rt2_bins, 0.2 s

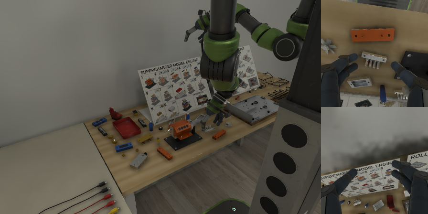R 596 -134 1170, 64 1 -77, -11 -99 -11, 73, tips 0 -46 145, 12 44 147, -12 44 147. L 307 -26 817, 15 -2 -99, -3 100 -2, 71, tips 0 45 145, 12 -43 147, -12 -43 146. Base. Camera -310 622 1421, 75 -44 -50, -52 -85 -3

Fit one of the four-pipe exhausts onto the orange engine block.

0 128 128 128 128 128 128 106 128 128 128 128 128 128 128 128 128 130 127 120 128 128 128 113 128 128 128 128 128 128 128 128 128 128 128 128
